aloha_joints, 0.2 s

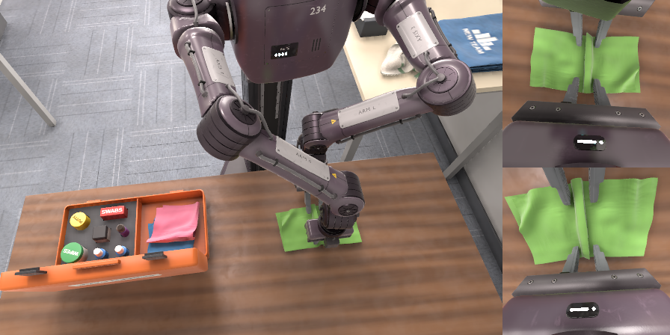R joints 91 1 -127 73 -55 14 -7, 488 -5 15, -5 1 -100, 13 99 0, 26. L joints 87 3 -130 110 -57 -51 8, 395 6 19, 57 -8 -82, -13 -99 0, 27. Torso joints 764. Base. Camera 740 -258 939, -49 11 -86, 25 97 -2
[1.517, 0.046, -2.273, 1.923, -1.003, -0.890, 0.146, 0.24, 1.587, 0.015, -2.216, 1.271, -0.957, 0.238, -0.128, 0.24, 0.764, 0.000, 0.000, 0.000]

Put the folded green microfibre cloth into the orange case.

[1.517, 0.046, -2.278, 1.917, -0.990, -0.888, 0.137, 0.24, 1.580, 0.013, -2.218, 1.265, -0.953, 0.236, -0.130, 0.24, 0.764, 0.000, 0.000, 0.000]
